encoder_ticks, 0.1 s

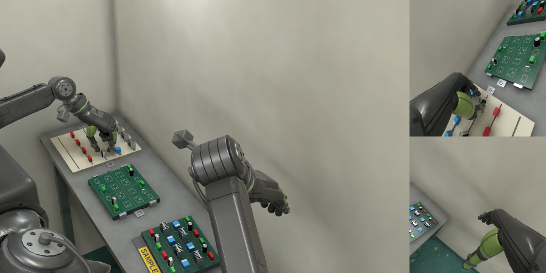R joints 65 67 -38 131 -111 98 -127, 411 -269 309, 0 0 -100, 100 0 0, 96, tips 15 -12 123, 21 106 124, 4 106 125, -13 107 122, -28 104 102. L joints 21 47 -13 84 71 -68 -38, 500 365 41, -1 0 -100, -77 63 1, 9, tips 15 -30 124, 15 -64 126, 6 -44 74, -10 -40 66, -21 -39 60. Torso joints 451. Base. Camera -88 -646 940, 57 57 -59, 73 -68 6
2788,2805,1612,3542,787,3158,603,96,15,-12,123,21,106,124,4,106,125,-13,107,122,-28,104,102,2291,2588,1897,3001,2858,1275,1618,9,15,-30,124,15,-64,126,6,-44,74,-10,-40,66,-21,-39,60,451,0,0,2048

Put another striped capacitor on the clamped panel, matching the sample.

2788,2805,1612,3542,787,3158,603,96,15,-12,123,21,106,124,4,106,125,-13,107,122,-28,104,102,2285,2586,1896,3002,2849,1286,1619,9,15,-30,124,15,-63,125,6,-44,73,-10,-40,65,-21,-39,60,451,0,0,2048
